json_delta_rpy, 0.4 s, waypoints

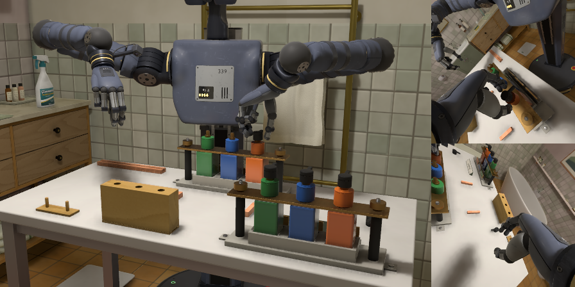R 471 -210 1043, 0 0 -100, 86 51 0, 39, tips 15 20 124, 24 73 125, 6 74 126, -10 41 66, -22 39 60. L 450 156 1013, 0 0 -100, 49 87 0, 39, tips 15 -20 125, 24 -74 125, 6 -73 125, -10 -40 66, -22 -39 59. Base. Camera 1655 211 1277, -96 -13 -24, -13 99 0

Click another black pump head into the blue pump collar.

{"right": {"position": {"x": -0.1, "y": -0.2, "z": 0.0}, "grip": 0.41, "thumb": {"thumb_x": 0.2, "thumb_y": 0.1, "thumb_z": 0.0}, "index": {"index_x": 0.0, "index_y": 0.2, "index_z": 0.0}, "middle": {"middle_x": 0.0, "middle_y": 0.5, "middle_z": 0.0}, "ring": {"ring_x": 0.0, "ring_y": -0.2, "ring_z": 0.3}, "little": {"little_x": 0.4, "little_y": 0.1, "little_z": -0.5}}, "left": {"position": {"x": 6.4, "y": 9.1, "z": 38.9}, "rotation": {"roll": 0.0, "pitch": -0.1, "yaw": 5.9}, "thumb": {"thumb_x": -0.1, "thumb_y": -0.1, "thumb_z": 0.0}, "index": {"index_x": 0.0, "index_y": 0.0, "index_z": -0.5}, "middle": {"middle_x": 0.0, "middle_y": -0.4, "middle_z": -0.2}, "ring": {"ring_x": 0.0, "ring_y": 0.0, "ring_z": 0.3}, "little": {"little_x": 0.1, "little_y": 0.0, "little_z": 0.1}}}
